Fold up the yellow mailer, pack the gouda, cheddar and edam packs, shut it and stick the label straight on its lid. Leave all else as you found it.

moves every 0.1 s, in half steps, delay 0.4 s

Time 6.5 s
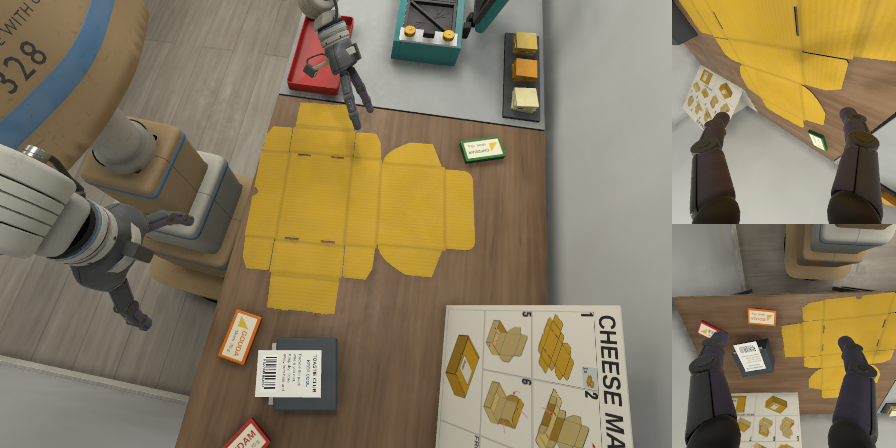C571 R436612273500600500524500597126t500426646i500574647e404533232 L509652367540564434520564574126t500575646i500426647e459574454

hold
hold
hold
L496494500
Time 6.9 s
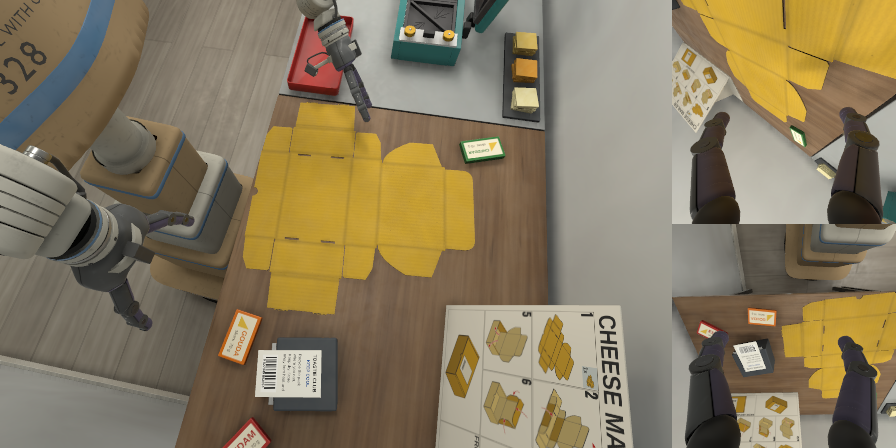C571 R436612273500600500524500597126t500426646i500574647e404534232 L510655372544564437510566574126t500575646i500426647e457575456

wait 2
L498496499
hold
Rt500502500i500498500 Lt500498500i500502500
R526514503507500492500t500512500i500488500e501504498 L497500501t500488500i500512500
R566538505517500482500e498510495 L497504501t500488500i500512500
R591552505523502476500t500510499i500490499e503528490 L498508499t500490500i500511500
R601556504525502475500t500507499i500490499 L498508499t500493500i500511500
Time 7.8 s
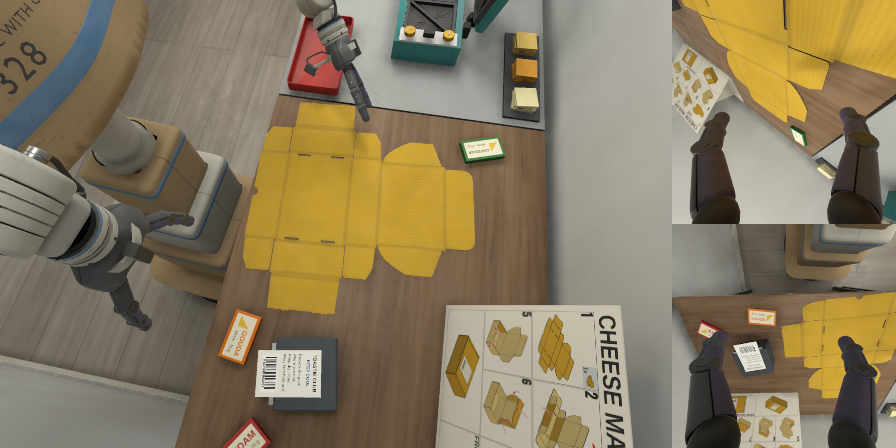C571 R436612273500600500524500597126t500426646i500574647e404534232 L510654372544564437510566574126t500575646i500426647e457575456

R598556505526502474500t500506500i500489500 L497506498498500499500t500495500i500511500
R598556505525502473500t500505500i500488500 L496506500t500495500i500511500
R598556505524502470500t500506500i500488500 L497506501t500494500i500511500
R600558506526502471500t500507500i500488500 L497508501t500493500i500511500
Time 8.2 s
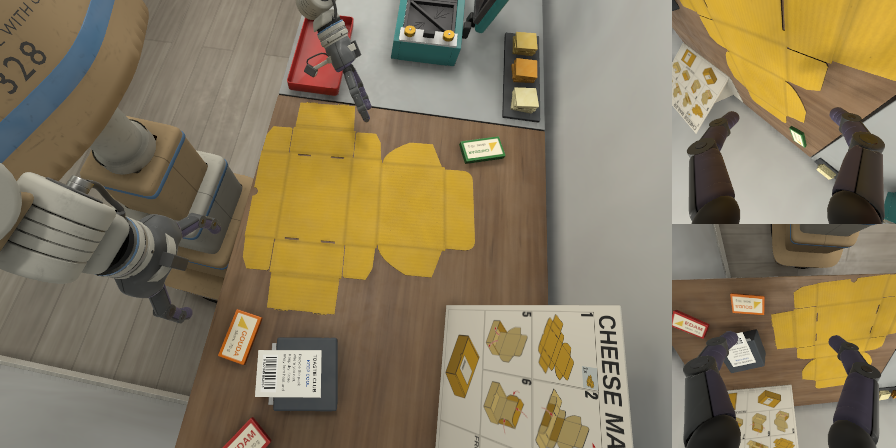C571 R448619275509599510524488596106t500438646i500561647e405536231 L510655372544564437510566574106t500562646i500439647e457576456

R597558504525502473500t500508500i500488500 L497508501t500492500i500511500
R589558504522502473500t500508500i500488500 L498506499t500492500i500511500
R578560505522502473500t500508500i500488500 L497506501t500492500i500512500
R563560506521502475500t500508500i500488500 L497508501t500492500i500512500
